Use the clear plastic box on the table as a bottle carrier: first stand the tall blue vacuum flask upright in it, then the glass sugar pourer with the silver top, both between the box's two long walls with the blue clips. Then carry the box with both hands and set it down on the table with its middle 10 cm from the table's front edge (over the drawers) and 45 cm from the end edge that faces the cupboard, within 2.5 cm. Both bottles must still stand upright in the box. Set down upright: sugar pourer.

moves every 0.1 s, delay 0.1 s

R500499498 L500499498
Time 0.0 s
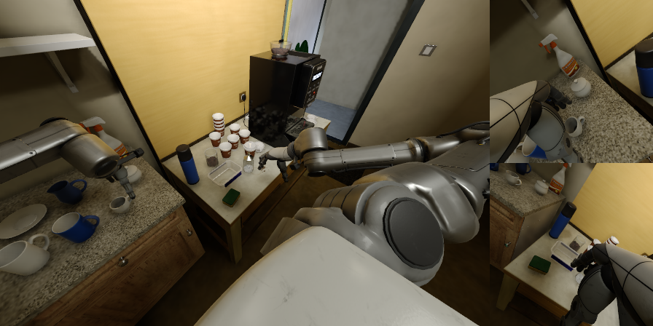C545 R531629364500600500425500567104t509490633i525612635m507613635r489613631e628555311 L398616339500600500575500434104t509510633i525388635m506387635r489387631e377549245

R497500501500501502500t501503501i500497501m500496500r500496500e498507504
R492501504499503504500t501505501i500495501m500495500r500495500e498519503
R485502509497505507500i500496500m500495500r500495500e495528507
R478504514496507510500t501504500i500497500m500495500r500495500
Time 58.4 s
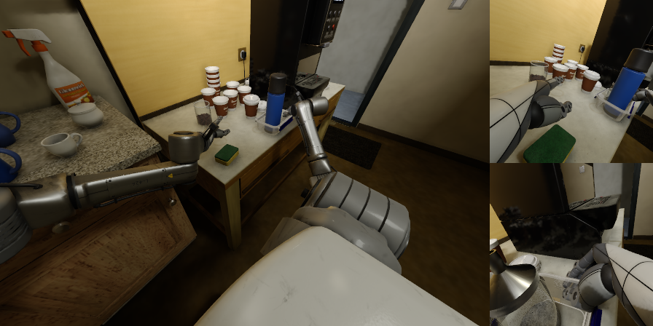C545 R558612457440569539553498585000t518544633i524560635m507557634r489555631e575620337 L489597379570563535537510408059t526412616i537342600m506331607r475340601e406557272

R500498499t500500499i500501500m500501500r500501500
R500497499t500498500i500502500m500502500r500503500
R500491499t499494500i500506500m500508500r500507500
R500483498t498488501i500509500m500511500r500514500
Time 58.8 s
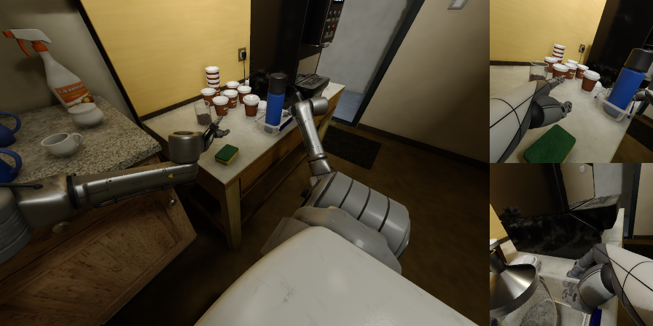C545 R558612457439569539553499585002t517542632i525562635m507559634r489556631e575619337 L489597380570563535537510408059t526412616i537342600m506331607r475340601e406557272

R500476498t498490502i500508500m500510501
R500471499t499494501i500504499r500509500
R508470500i500502500e509482509
R520471501i500501500
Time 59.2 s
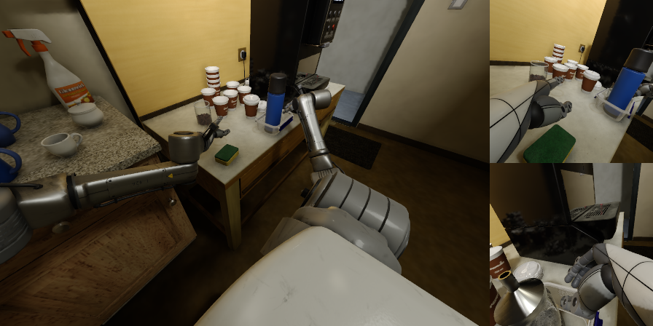C545 R558603457439569539553498585024t515531634i525571635m507570635r489570631e576616340 L489597379570563535537510408059t526412616i537342600m506331607r475340601e406557272

R530474502i500499500
R535478503i500499500
R530483502
R521488501
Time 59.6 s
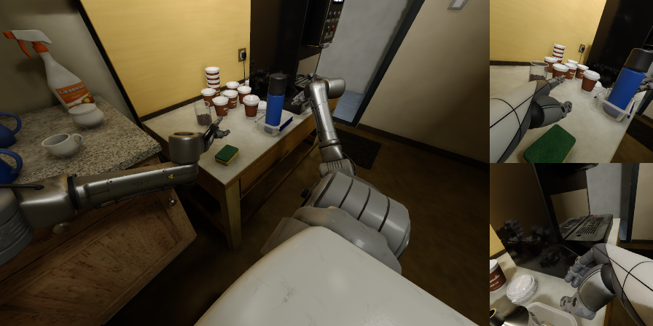C545 R569593458439569539553499585024t515531634i525571635m507571635r489572631e582607342 L489598380570563535537510408059t526412616i537342600m506331607r475340601e406558272

R511493500
hold
hold
hold
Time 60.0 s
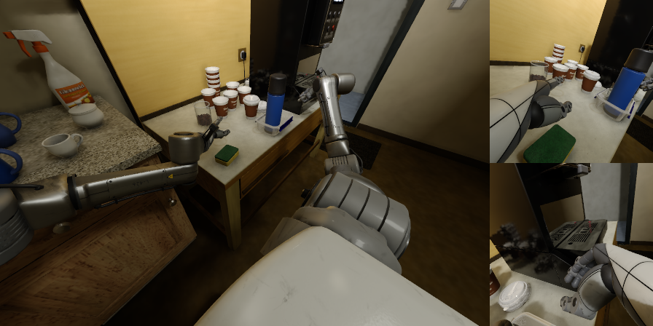C545 R575590459439569539553499585024t515531634i525571635m507571635r489572631e585604343 L489598380570563535537510408059t526412616i537342600m506331607r475340601e406558272

hold
hold
hold
hold
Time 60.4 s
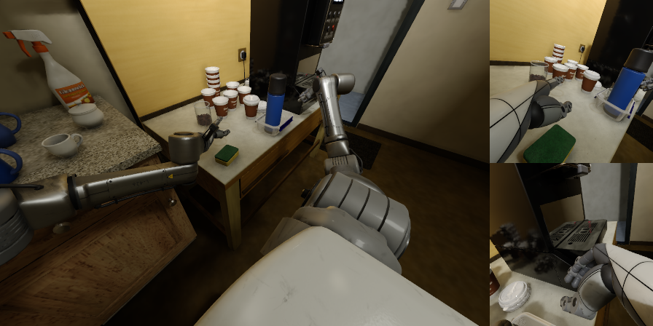C545 R575590459439569539553499585024t515531634i525571635m507571635r489572631e585604343 L489598379570563535537510408059t526412616i537342600m506331607r475340601e406558272

hold
hold
hold
hold
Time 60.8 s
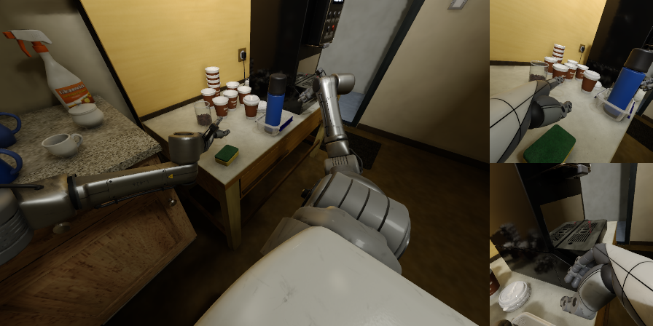C545 R575590459439569539553499585024t515531634i525571635m507571635r489572631e585604343 L489598379570563535537510408059t526412616i537342600m506331607r475340601e406558272

done
